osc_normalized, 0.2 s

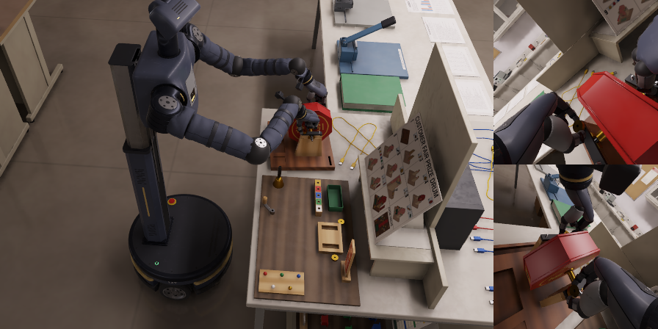R 568 100 176, 0 -1 -100, 76 65 -1, 9, tips 14 29 124, 16 62 125, 6 44 68, -9 40 60, -21 40 54. L 618 255 176, -1 1 -100, -100 6 1, 9, tips 16 -29 124, 15 -62 126, 7 -44 68, -10 -40 60, -21 -39 54. Base. Camera 425 -1412 1535, -4 69 -73, 100 8 2

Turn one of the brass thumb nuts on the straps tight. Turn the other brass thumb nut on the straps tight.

[0.005, -0.002, 0.002, 0.005, -0.001, -0.575, 1.00, 0.000, 0.000, 0.000, 0.000, 0.000, 0.000, 0.000, 0.000, -0.008, -0.003, 0.003, -0.009, -0.001, 0.000, -0.006, -0.002, -0.002, 0.005, -0.002, 0.000, -0.568, 1.00, 0.000, 0.000, 0.000, 0.000, 0.000, 0.000, 0.000, 0.000, -0.009, 0.000, 0.000, 0.000, -0.004, 0.000, -0.008, 0.000, 0.000, 0.000]
